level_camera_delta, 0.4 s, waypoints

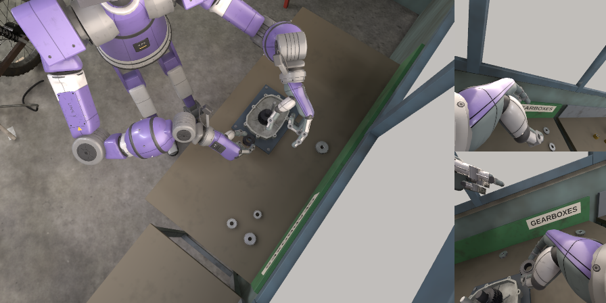R 60 959 305, 67 62 40, 51 0 -86, 20, tips 15 22 124, 15 70 125, 6 45 63, -10 43 56. L 142 777 264, -47 58 -67, -82 0 58, 43, tips 15 -7 124, 15 -87 125, 6 -43 74, -10 -40 66. Base. Camera 1081, -1 96 27, 100 1 0

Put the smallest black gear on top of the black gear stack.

R549499576500481499485t501513497i502487497m500500499r500500499 L500500500499500501501t500501500i500500500m500500500r500500499 B500500500
